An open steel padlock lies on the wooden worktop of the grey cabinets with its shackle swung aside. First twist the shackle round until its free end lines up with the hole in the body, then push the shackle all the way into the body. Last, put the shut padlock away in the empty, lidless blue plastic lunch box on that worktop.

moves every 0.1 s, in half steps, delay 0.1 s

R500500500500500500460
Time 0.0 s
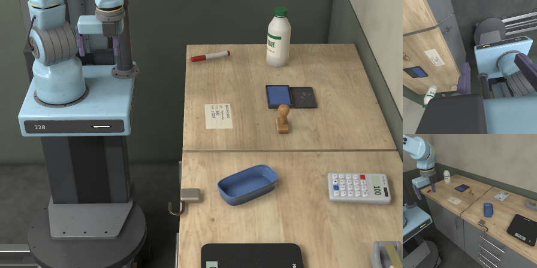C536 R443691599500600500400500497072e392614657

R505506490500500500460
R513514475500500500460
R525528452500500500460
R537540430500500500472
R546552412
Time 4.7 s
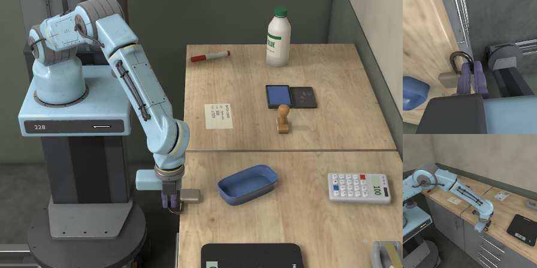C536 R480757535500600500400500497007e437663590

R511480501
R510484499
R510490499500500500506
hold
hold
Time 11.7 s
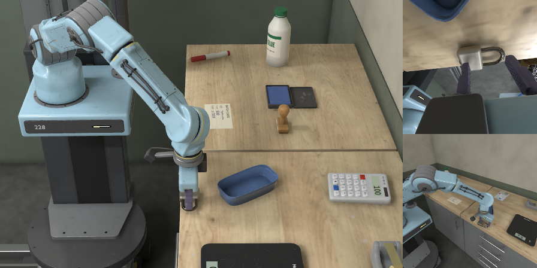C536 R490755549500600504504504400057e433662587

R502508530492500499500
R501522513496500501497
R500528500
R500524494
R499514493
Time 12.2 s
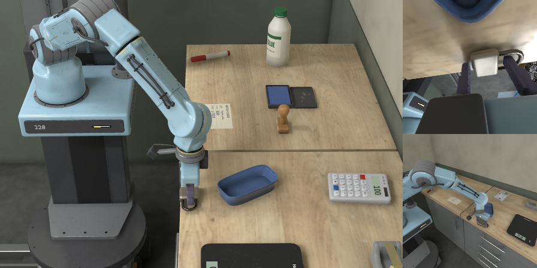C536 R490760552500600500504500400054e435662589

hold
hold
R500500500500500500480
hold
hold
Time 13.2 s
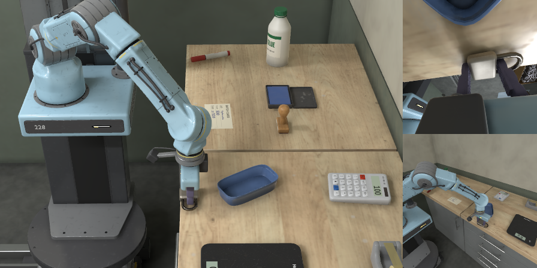C536 R490760552500600500504500400041e435663588

hold
hold
hold
R501480502
R501458502500502500500
R510436502499508498500
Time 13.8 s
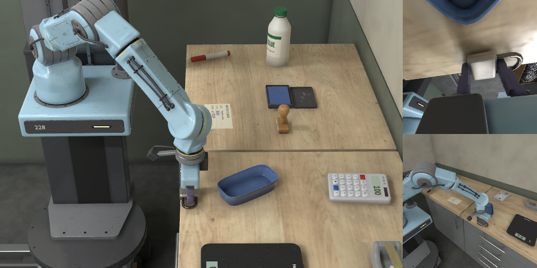C536 R490756552500600500503500400041e434660590

R524430503499518498500
R555456508500538500500
R587486512500560500500
R607506516500574500500
R609508516498578501500
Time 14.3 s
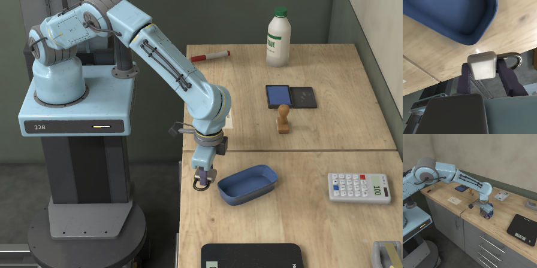C536 R508747554500600501460501408041e446664596

R604506516498576501500
R598508515499570498500
R577506512499554498500
R551504506499536498500
R525500502499520498500
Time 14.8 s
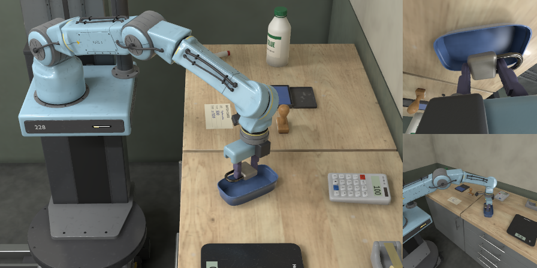C536 R531749558500600500417500444041e464683602

R508500501500506500500
hold
hold
R502504496500498500500
R508512493500496500500
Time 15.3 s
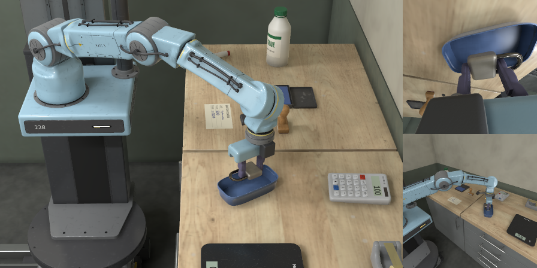C536 R532749558500600500416500446041e465685602

R506530495
R502542499
R500538500
R500526500
R498516501
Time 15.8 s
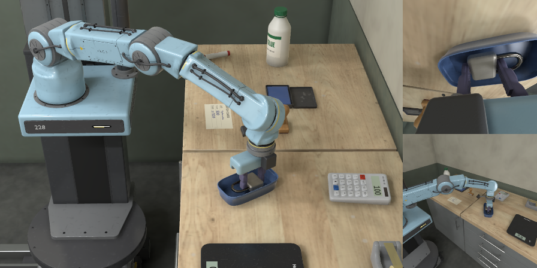C536 R533758557500600500416501445041e466691601

R500510500
R500504500
hold
hold
R500504500500500500510
hold
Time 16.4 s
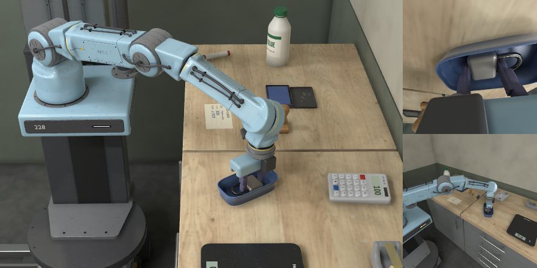C536 R533759557500600500416500445041e467692601

R501500502
R505494503
R505482503
R501470502
R499452498
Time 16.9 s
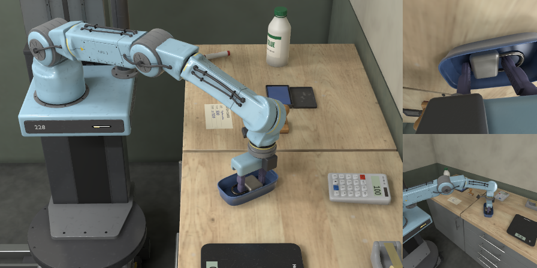C536 R534757558500600501416500445051e467691602

R498442501500500500521
R492438507
R488438511
R484434512
R482434516
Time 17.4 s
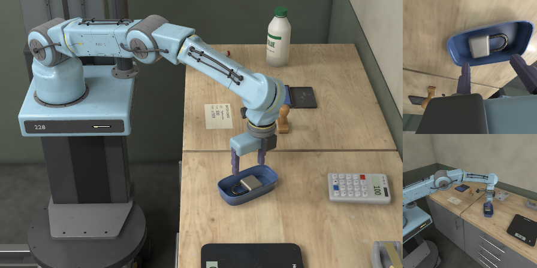C536 R532741559500600500417500445072e464679604

R485444513
R491464508
R495486504
R498494501
R500500500
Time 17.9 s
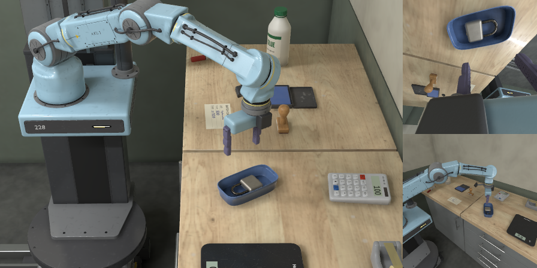C536 R529730562500600500417500445072e461671606

hold
hold
hold
hold
hold
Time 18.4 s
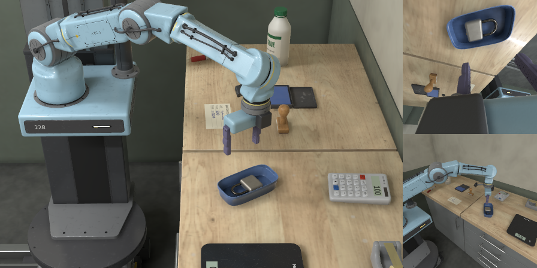C536 R529731562500600500417500445072e461672606

hold
hold
hold
hold
hold
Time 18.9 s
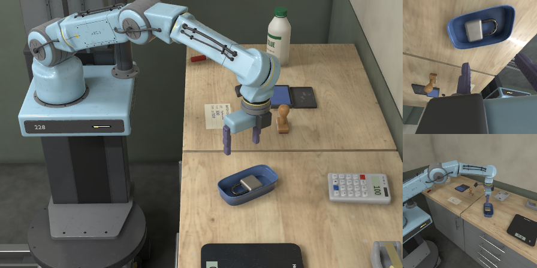C536 R529731562500600500417500445072e461672606

done
